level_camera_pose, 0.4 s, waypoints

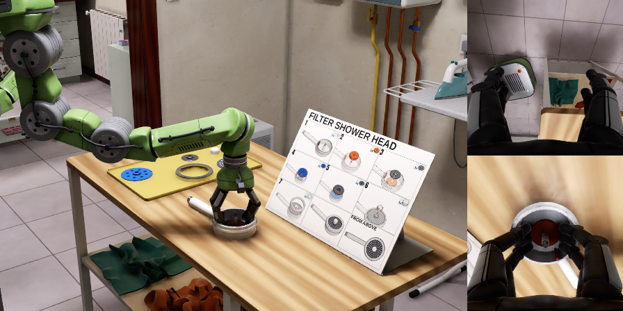R 2 770 1456, 0 100 0, -98 0 -20, 44, tips 19 -30 147, 18 30 147, -18 32 146, -18 -30 147. L -650 745 2074, 0 100 0, 78 0 63, 126, tips 18 74 147, 18 -74 147, -18 -74 147, -18 74 147. Base. Camera 806, 0 38 93, 100 0 0
R500692614500600500402500480044t500500500i500500500m500500500r500500500 L337686768500600500578500563126t500500500i500500500m500500500r500500500 B500500500

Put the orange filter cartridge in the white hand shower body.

R501688614500600500402500480045m500501500r500498500
